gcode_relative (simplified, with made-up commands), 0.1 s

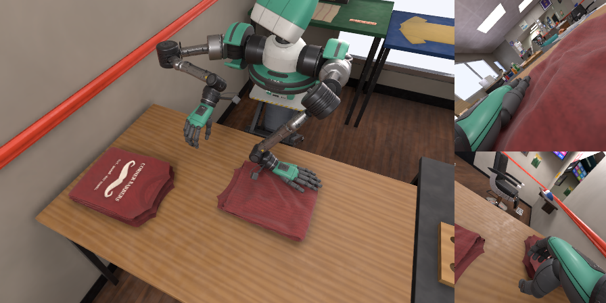R 515 -156 980, 20 0 -98, 96 -17 20, 51, tips 15 14 124, 21 80 126, 4 79 125, -12 80 122, -27 82 109. L 429 214 764, -1 44 -90, -1 -90 -44, 30, tips 55 -104 74, 26 -143 97, 4 -154 102, -18 -145 98, -40 -123 85. Base. Camera 1147 272 1746, -60 -30 -74, -43 90 -3

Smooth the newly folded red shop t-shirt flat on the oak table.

T1 G91 G1 X0.0 Y0.0 Z0.0 A0.0 B0.0 C0.0 S50.6
T2 G91 G1 X0.0 Y0.1 Z-2.6 A0.0 B0.0 C0.0 S30.0
T2 M100 (thumb) 1.0 0.1 -0.1
